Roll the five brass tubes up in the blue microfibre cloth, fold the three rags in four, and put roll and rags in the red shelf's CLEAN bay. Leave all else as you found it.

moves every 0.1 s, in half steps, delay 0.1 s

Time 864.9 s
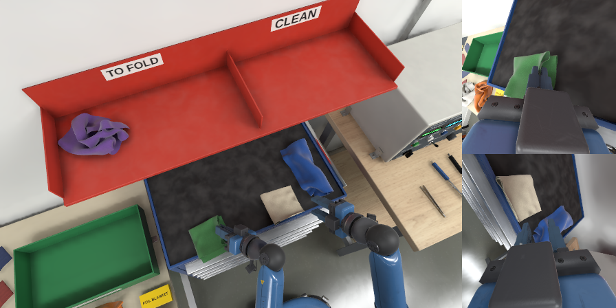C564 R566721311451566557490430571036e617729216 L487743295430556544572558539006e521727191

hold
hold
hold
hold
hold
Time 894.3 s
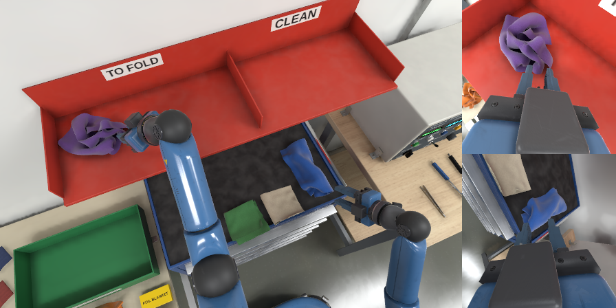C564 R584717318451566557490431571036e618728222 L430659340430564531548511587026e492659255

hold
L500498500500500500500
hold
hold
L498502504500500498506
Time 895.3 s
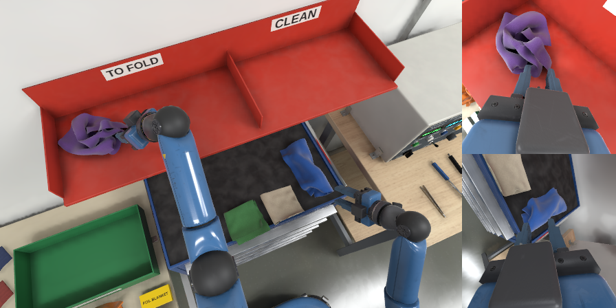C564 R584717318451566557490431571036e618728222 L428661342430565530547511588032e492655255

L486508505
L484506505
L486504505
L490502503
hold
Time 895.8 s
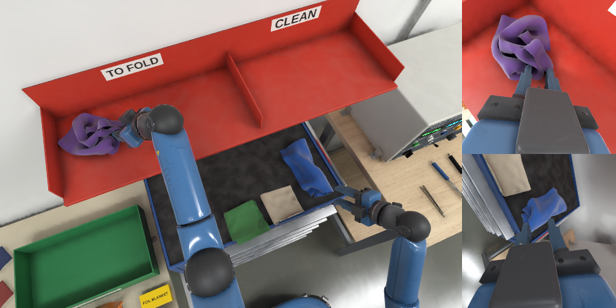C564 R584717318451566557490431571036e618728222 L424663344430565529546511588030e490651255

L500500500
hold
hold
L508490497500500500505
L515482493
L521478490504496498500
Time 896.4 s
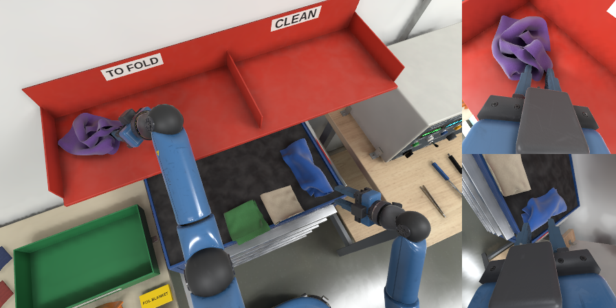C564 R584717318451566557490431571036e618728222 L425662344430565530547511588030e490651255

L521478490506494495500
L513484493509488491500
L505492493515482487500
L500496496517482484500
L498496496517482484500
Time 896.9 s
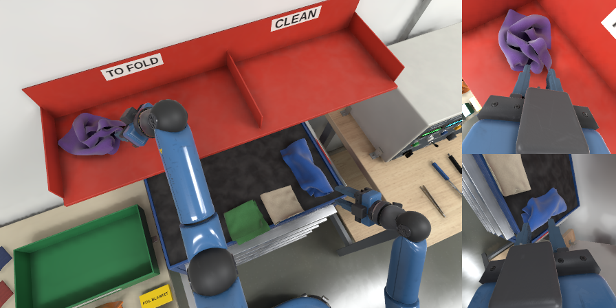C564 R584717318451566557490430571036e618728222 L428658342432567528537498593035e491651256

L500496496519480484503
L502496498519482484500
L502496498517482484500
L502496496517480486496
L502496498517482486500
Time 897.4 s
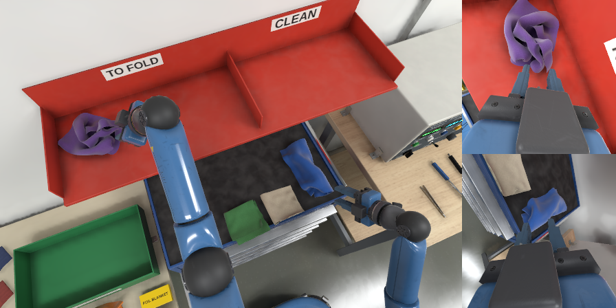C564 R584717318451566557490431571036e618728222 L428657341437572528518478596038e490647256

L502496498517482484500
L500496498517482484500
L500496498517482484500
L500496496519482486500
L502496496519480486500
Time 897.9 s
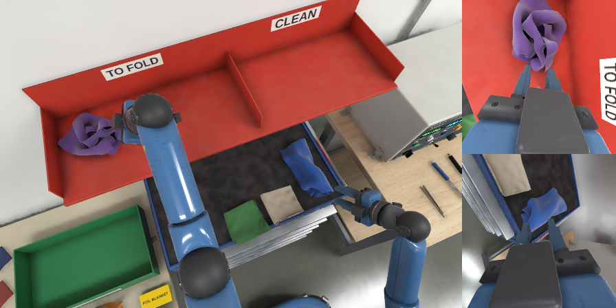C564 R584717318451566557490431571036e618728222 L429656341443576530497461592032e488645255

L502496498517480484500
L502496500517482484500
L502496498517482484500
L502496498517482484500
L500494498517482486500
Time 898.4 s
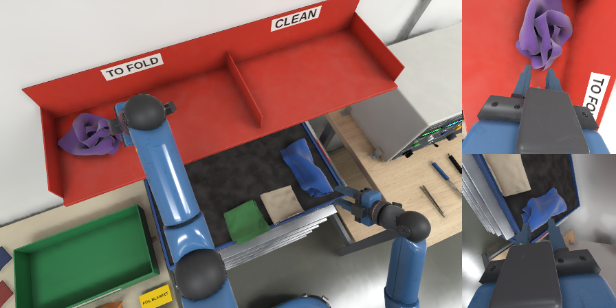C564 R584717318451566557490431571036e618728222 L429655340448579533474449582032e486645255

L500496498517482486500
L500496498519482484500
L502496498517482484500
L502496498513484489500
L500496500511488491500
